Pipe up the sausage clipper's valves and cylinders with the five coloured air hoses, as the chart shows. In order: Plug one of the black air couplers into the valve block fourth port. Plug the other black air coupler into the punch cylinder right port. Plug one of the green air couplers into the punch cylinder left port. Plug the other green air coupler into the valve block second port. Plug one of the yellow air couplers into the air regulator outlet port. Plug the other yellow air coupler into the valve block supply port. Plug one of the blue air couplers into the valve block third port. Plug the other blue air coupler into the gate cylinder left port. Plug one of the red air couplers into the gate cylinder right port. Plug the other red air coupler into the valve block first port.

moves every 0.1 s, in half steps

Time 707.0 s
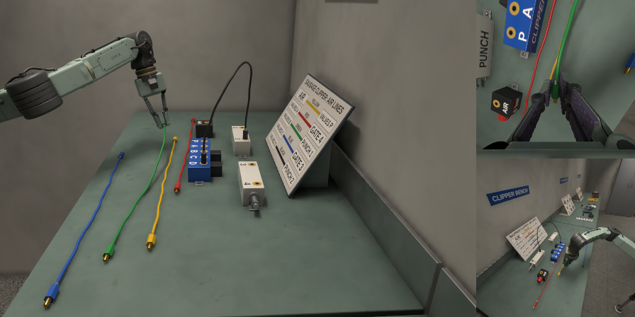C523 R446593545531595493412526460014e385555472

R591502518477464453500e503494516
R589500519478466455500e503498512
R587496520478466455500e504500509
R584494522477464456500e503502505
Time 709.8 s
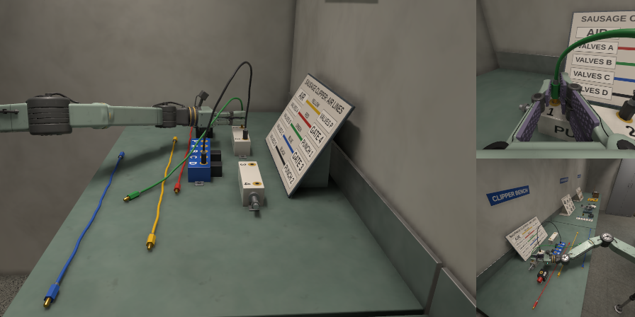C523 R504593563594508533533497406014e390570475

R500518500499500503500
R499522498
R502534499499500507500
R502544499498500510500
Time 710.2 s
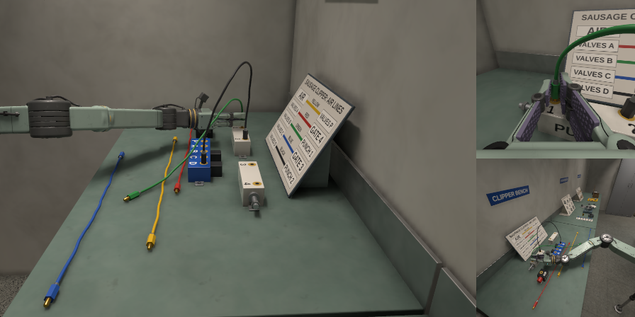C523 R505595563594507533533498406014e390572475

R502550499496500511500
R503560501495500513500e503496510
R503560501
hold
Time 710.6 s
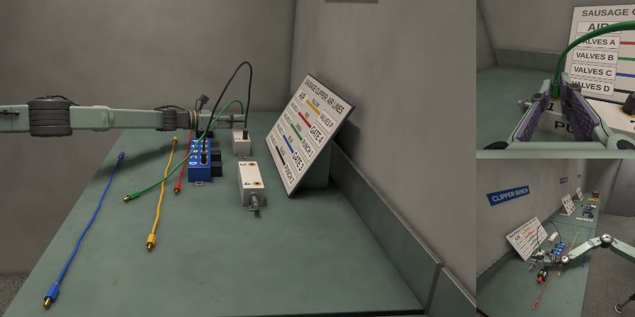C523 R505597563594508533533497406014e390572476

R502552499
hold
R502550499
R502538499498500510500
R500526500499500507500
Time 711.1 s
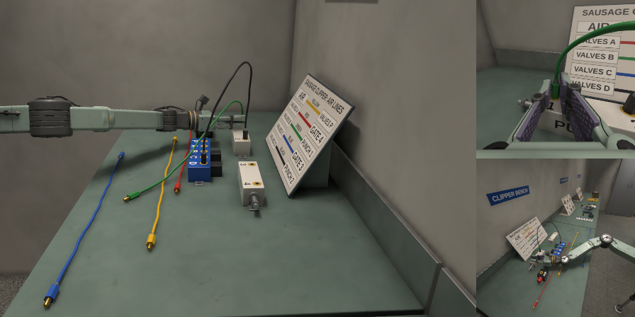C523 R505597563594508533533497406014e390572476

R499512498500500504500
R499498498500500500500
R499496498
hold
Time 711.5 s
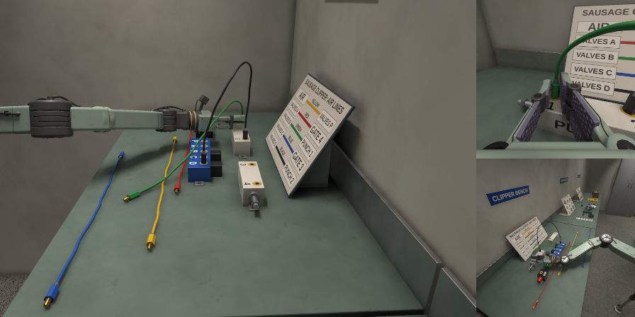C523 R505597563594508533533497406014e390572475

hold
R499496498500500500514
hold
hold
hold
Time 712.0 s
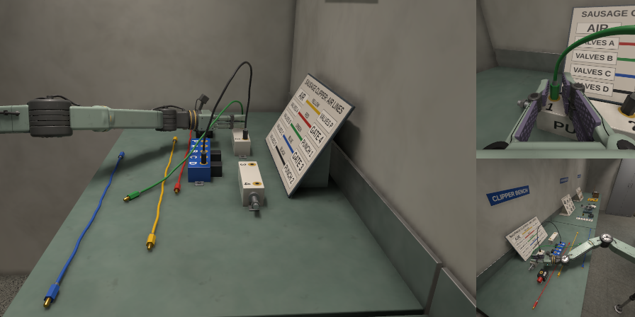C523 R504596562594508533533497406026e390571475

hold
R498500501
R484498494
R460494486
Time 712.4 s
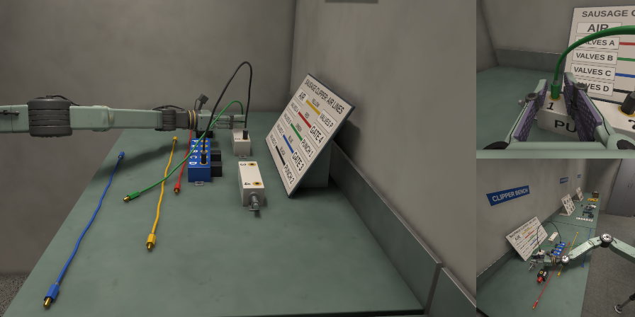C523 R503596562594508533533497406028e390571474

R444480480502498495500
R443464483503496488500
R453458485501492479500
R463458489501490471500
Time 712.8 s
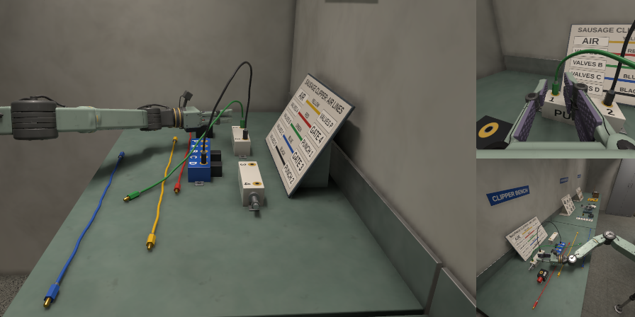C523 R492589558593500536536495407028e385570463

R470458488501488466512
R471458485501486466500
R467456478500484467500
R466454474496484469500
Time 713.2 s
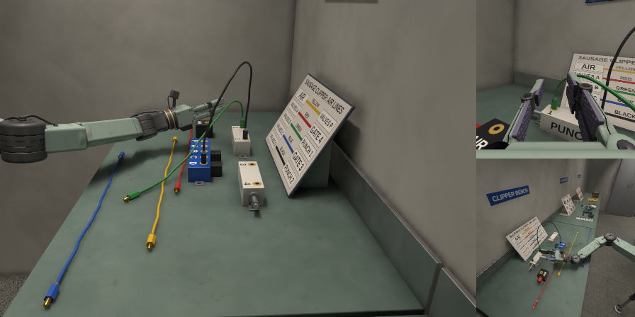C523 R485580555587478544542486410041e381580454

R461452465492482470500e463524447
R455452453490480474500
R454458440483478484500
R454464431478478495500
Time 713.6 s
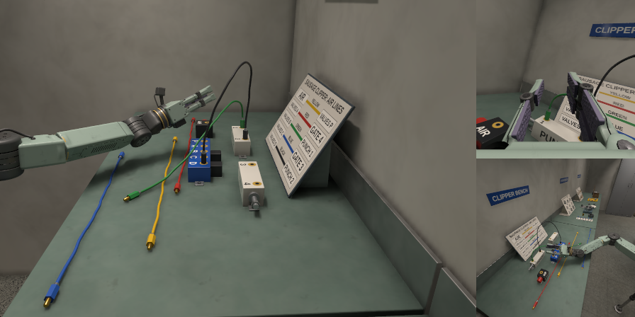C523 R476571545575468558551472419040e372583441

R458474431475480503500
R466486439474484510500
R475496448478490515500
R480498454481492516500
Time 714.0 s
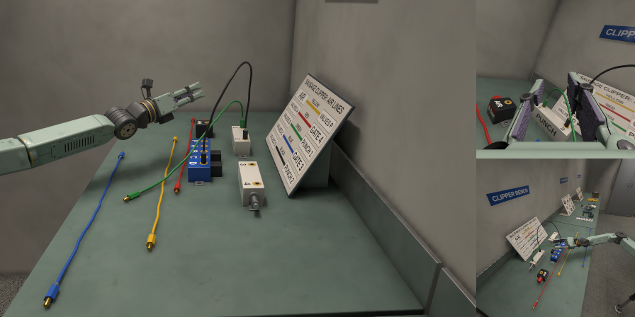C523 R469567532569484570561462431040e359585430

R480500454479492517500
R479504448475492521500
R477506442472492525500
R474510437467492529500
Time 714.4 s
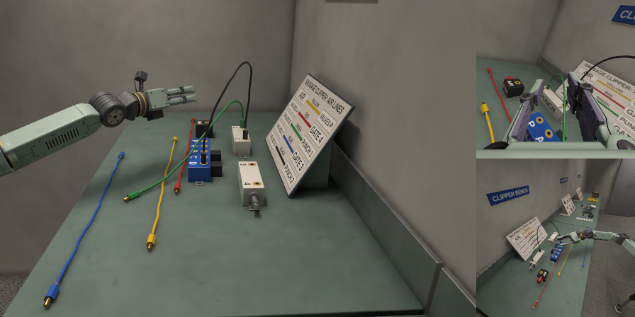C523 R465567521566507575570460441040e353588425

R473516435465492533500
R474518433464492535500
R472520429463492538500
R473524426461494539500
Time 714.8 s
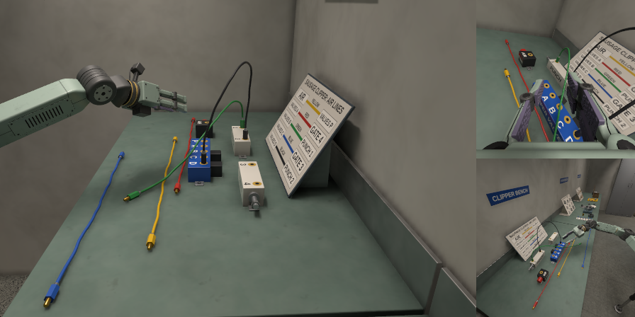C523 R459571506556541572583465456040e348574423

R472528423458496542500
R472530423458498542500
R473532422458500542500
R474536419456502541500
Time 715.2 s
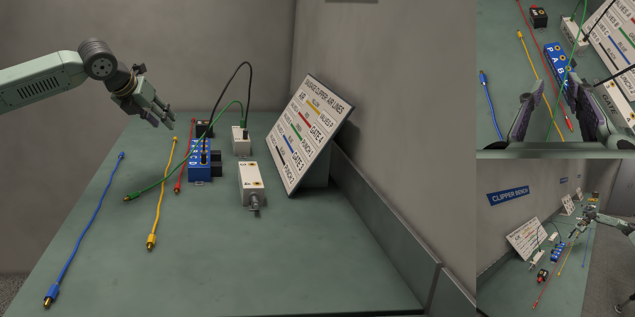C523 R453577489537575555592480466040e349559427

R472538418454506542500
R472538418456510541500e531462536
R473540420455514540500e532476534
R474544424456518537500
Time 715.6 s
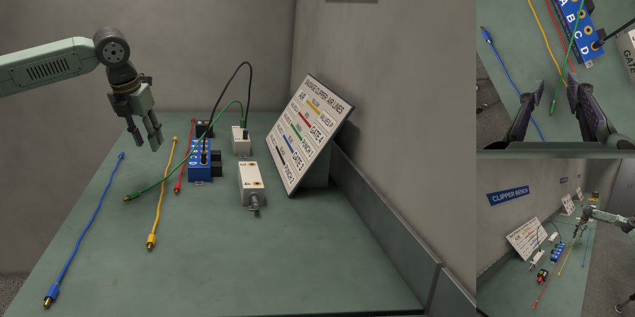C523 R447585472514595526593496464040e354550434

R475544430456524532500
R481542442459528526500
R488542461468526517500
R493542481478520510500
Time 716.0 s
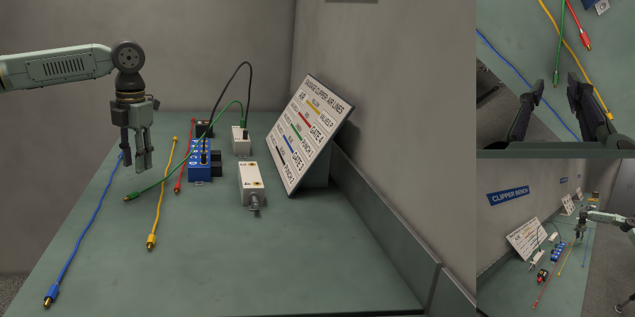C523 R443593460498600498585501448040e358545440

R497534493489512505500
R500518500
R502504499497500499500
hold
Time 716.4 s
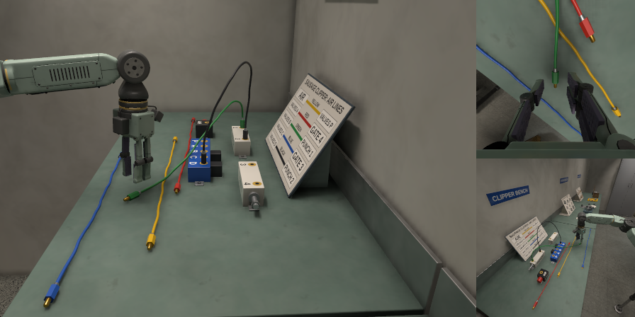C523 R442598459495600493582500443040e358546440

R501500502500500500500
R501512502500500500490
R500530500500500500500
R500546500
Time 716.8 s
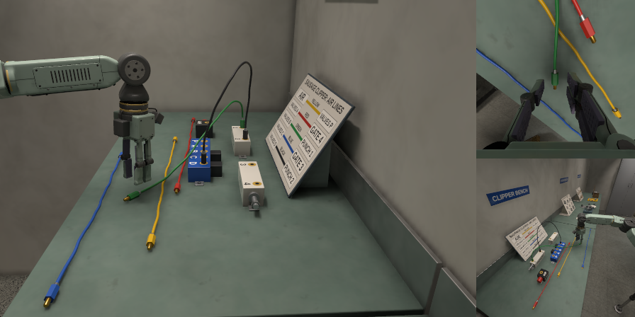C523 R443600459495600493582500443037e359547440

R498550501
R500542500
R500530500
R500516500
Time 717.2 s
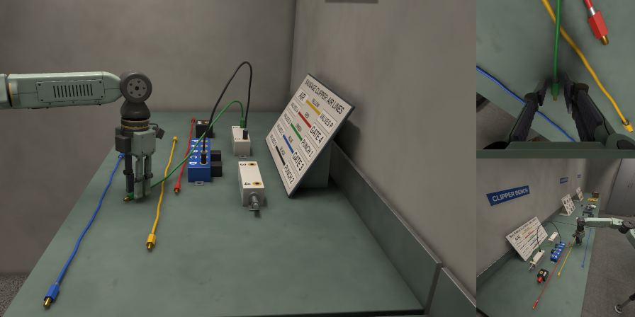C523 R443609459495600493582500443030e359551438

R500506500
hold
R500500500500500500470
hold
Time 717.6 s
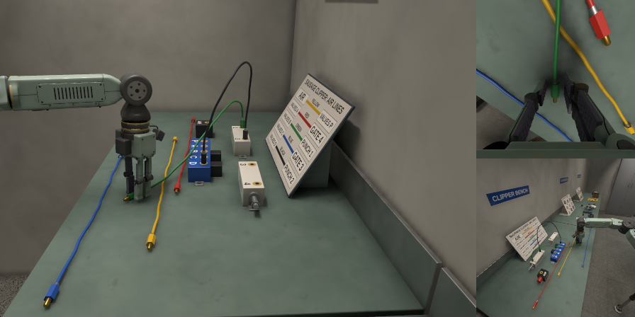C523 R443610459495600493582500443029e359551438

hold
hold
hold
hold
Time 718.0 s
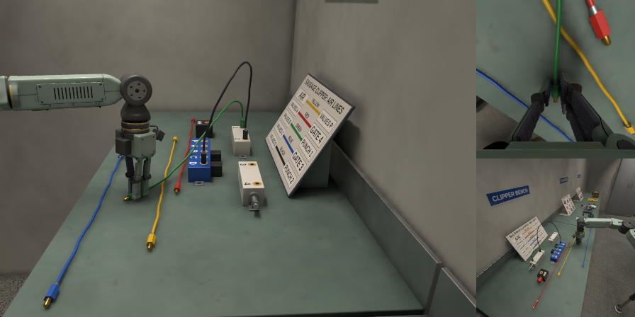C523 R443610459495600493582500443015e359551438

hold
hold
R500498500
R500488500
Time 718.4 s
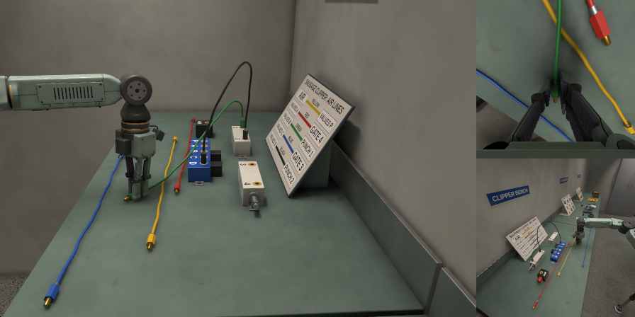C523 R443610459495600493582500443015e359551438

R500476500
R500462500
R500452500
R500454500
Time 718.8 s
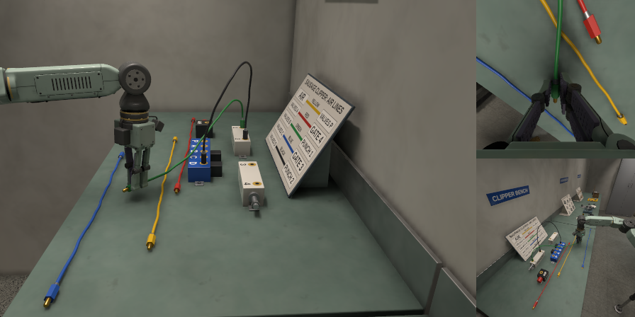C523 R443603459495600493582500443014e359548439

R500462500
R500478500
hold
hold
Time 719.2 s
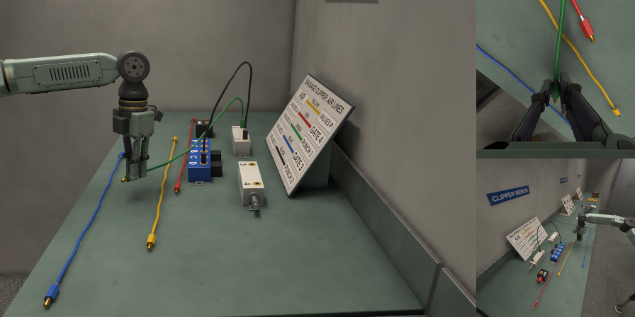C523 R442598459495600493582500443014e359546440

hold
hold
hold
R501502502
hold
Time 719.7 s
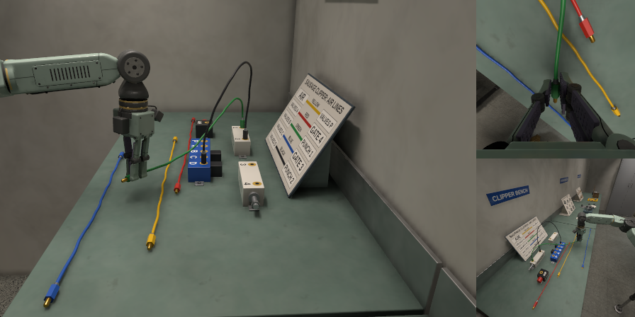C523 R443598459495600493582500443014e359546440

hold
hold
R500488500509500500500
R499476503522498500500
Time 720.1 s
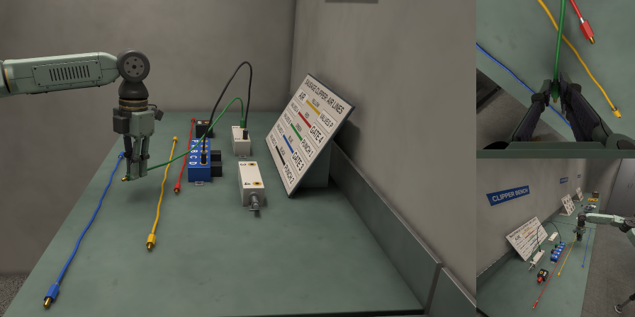C523 R443596459495600497582502443014e359546440

R501472506538498501500
R500476509550498503500
R499476512559500503500
R498474514561502502500
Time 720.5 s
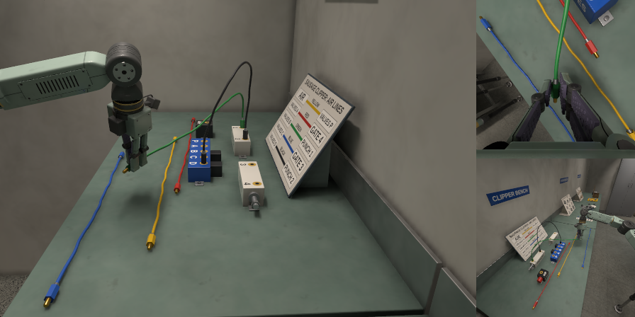C523 R442591462493594534583524449014e359553436

R502472517560504500500
R502472517559506498500
R503472516558510496500
R503470516557514495500
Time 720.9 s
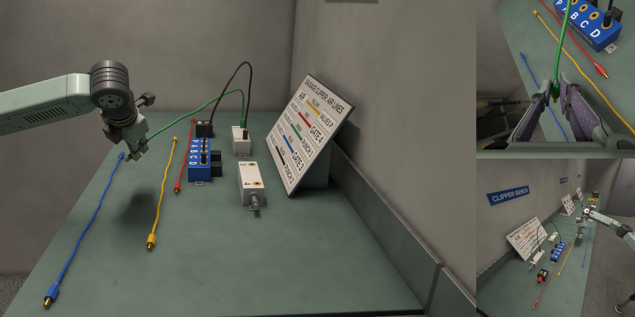C523 R443585465498571570580543459014e358564432

R506468517556518491500e463556465
R508468516554524487500
R511468514550530485500
R512472512542534482500
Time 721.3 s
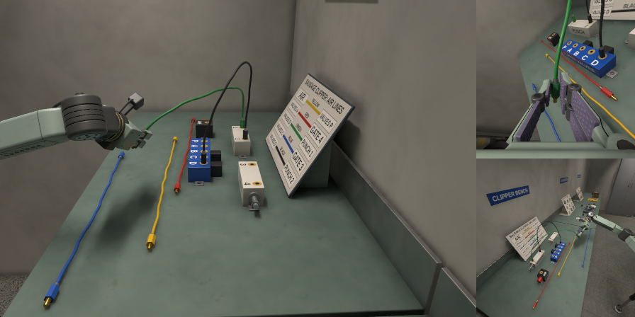C523 R445578468518540590578550462014e349577424

R514476511532536478500
R516480510522538476500
R516484510512538474500
R518488509507538472500
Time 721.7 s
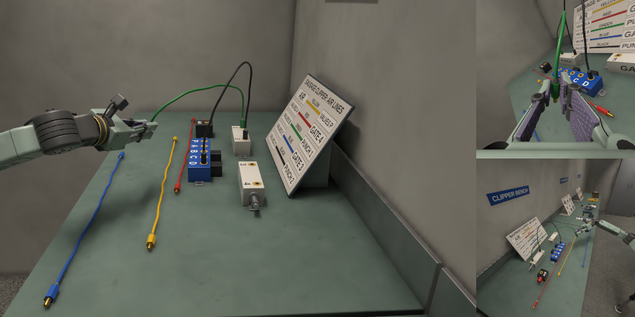C523 R448574471547521585574543448014e335589417

R518492509502538472500
R518496509500538471500
R518496509495538471500
R519498511493536472500
